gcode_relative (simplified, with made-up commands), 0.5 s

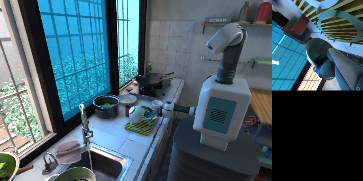R 503 -261 189, 71 32 62, 51 38 -77, 0, tips 17 41 123, 24 56 124, 6 56 124, -10 43 56, -22 42 51. Base. Camera 41 694 819, 44 -80 -41, -88 -48 2

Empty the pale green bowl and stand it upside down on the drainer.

G91 G1 X0.2 Y-1.8 Z-26.9 A1.1 B-0.5 C-0.8 S0.0
